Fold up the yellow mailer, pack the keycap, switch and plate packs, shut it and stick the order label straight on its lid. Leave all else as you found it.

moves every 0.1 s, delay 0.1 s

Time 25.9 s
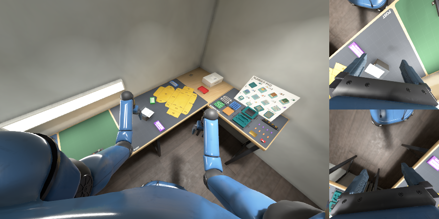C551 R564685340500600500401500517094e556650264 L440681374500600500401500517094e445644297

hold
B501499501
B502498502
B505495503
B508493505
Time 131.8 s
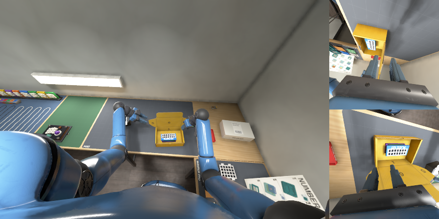C551 R538681351472594517408479466035e554650265 L463686371571571500498502600034e438646292

R511492507504482501500
R512493507504483501500
R512493507504483501500
R511494508504483501500
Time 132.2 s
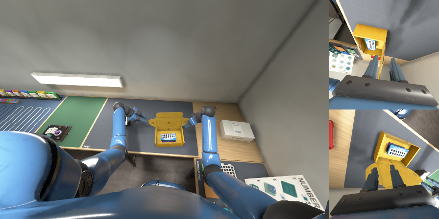C551 R543678354466593514422481441035e557648270 L463686371571571500498502600034e438646292

R511495510504483502500
R511496510504483502500
R510498511504483502500
R508500513504482502500
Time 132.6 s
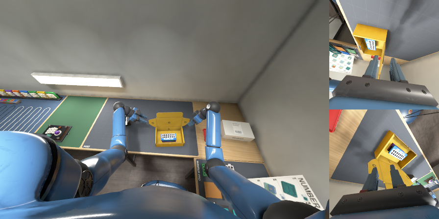C551 R548676358460591510441483421035e560644277 L463686371571571500498502600034e438646292

R507501514505482502500
R506503513505483503500
R505505513505484503500
R504506513505484503500
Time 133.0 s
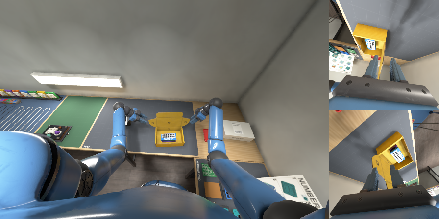C551 R551677364454589505465487407035e563639285 L463686370571571500498502600034e438646292

R502507513505483503500
R501508513506483503500
R501508513506484504500
R500507511506485504500
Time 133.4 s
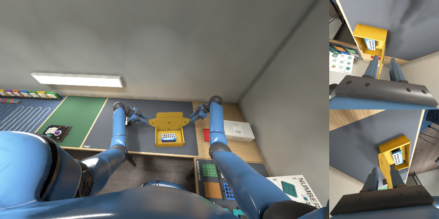C551 R552681370449586499491494401035e566632294 L463686371571571500498502600034e438646292

R500504506504491502500
hold
hold
hold
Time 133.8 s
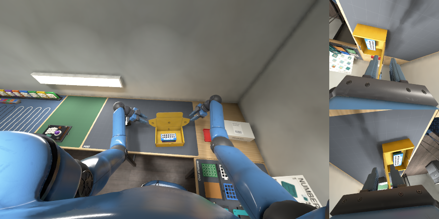C551 R552682373447584497502498400035e567630296 L463686370571571500498502600034e438646292

hold
hold
L500499500
R500500500
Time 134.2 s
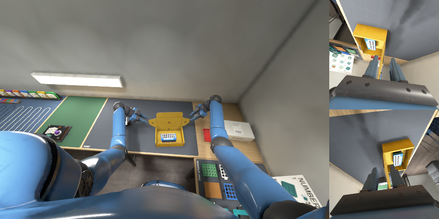C551 R552682373447585497502498400035e567630296 L463686370571571500498502600034e438646292

hold
hold
R492514500 L513512500500499500500
R484527500500501500500 L525523500500497500500
R485525500 L522521499
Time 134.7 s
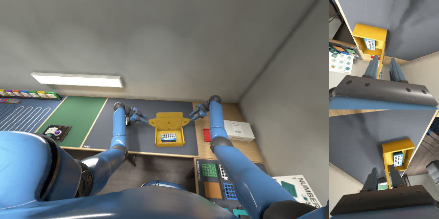C551 R549687373447584497502498400035e565630296 L467689371571571501496502600034e441647291

R491516500 L514513499
R495508499 L507506500
hold
hold
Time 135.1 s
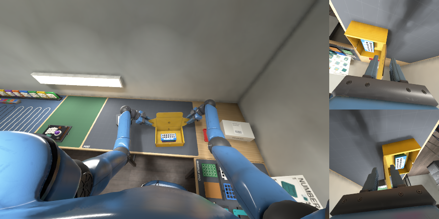C551 R545693372447585498501498400035e564631296 L472695370571571502495502600034e442647290

R500499500501500500465 L499499500501500500466
hold
hold
hold
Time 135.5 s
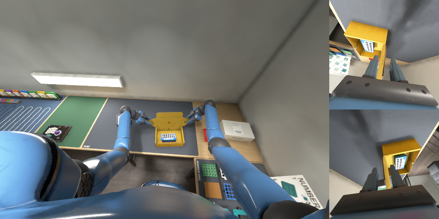C551 R545693373447585498501499400025e564631296 L472695371571571503495501600034e442647290

hold
hold
hold
hold
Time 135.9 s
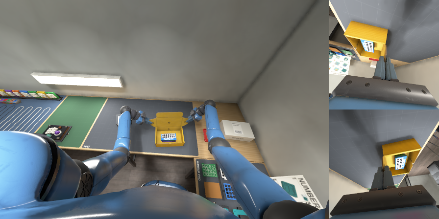C551 R545693373447585498501499400006e564631296 L472695370571571502495502600006e442647290

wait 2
R500500497500508500500 L501500497500492500500
R500500494500515499500 L501500494500485500500
R500500492500517499500 L501500492500483501500
R499500492500518500500 L502500492500482501500
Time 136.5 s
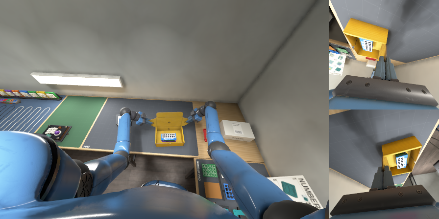C551 R546693371447585506487499401006e563638287 L472694369570571513481502598006e443651280

R498500493501518500500 L503500493501482501500
R497500493501517500500 L503500493501483501500
R496500493500517500500 L503500494500483500500
R496500494501517500500 L504501494501482500500
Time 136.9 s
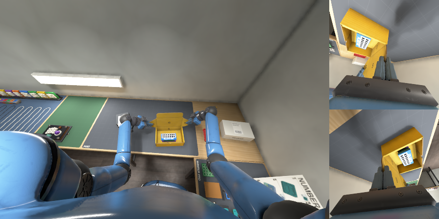C551 R545693368451585521460500408006e560645276 L473694366563571531455501589006e446654267

R496500494501517500500 L505501494501482501500
R495500493501517500500 L505500493501483501500
R495500493502517500500 L506500493501483500500
R494500494502517500500 L506501494502483500500
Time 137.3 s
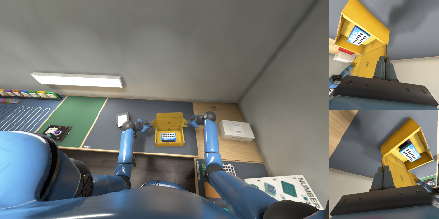C551 R544693365458584534437501422006e557650265 L475695363552570548432499574006e447656254

R494500495502517500500 L506501494502483500500
R494501495502517500500 L506501494502483500500
R494501495502517501500 L507501495502484499500
R493501495502517501500 L507501495502484499500
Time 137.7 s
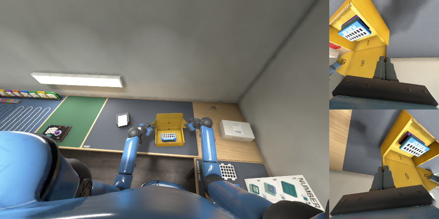C551 R542693363469583547419502442006e555653255 L477695361537569563415498553006e446655244

R493501495502517501500 L507501495502483499500
R493501495502517501500 L507501496502483499500
R493501496503517501500 L507501496502483499500
R493501497503517502500 L508502497503483499500
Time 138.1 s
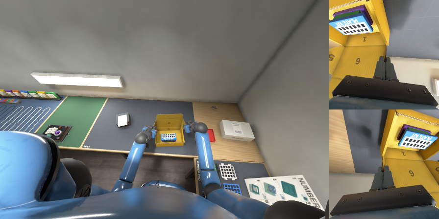C551 R539694361481581556406502466006e553655248 L479695359520566572404498528006e443655240

R493501497503517502500 L508502497503484498500
R493501497503517502500 L508502497503484498500
R493501497503517502500 L508502498503483498500
R494501497504516502500 L507502498504484498500
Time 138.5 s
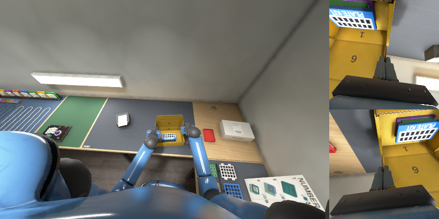C551 R536694359495577563400500492006e552655244 L482696358501562578400499502006e442655243

R497504495508509502500 L504505496509491499500
R499507492513503501500 L502507493513497500500
R500508489515501501500 L501509490515500501500
R500508490515500500500 L500510491515500501500
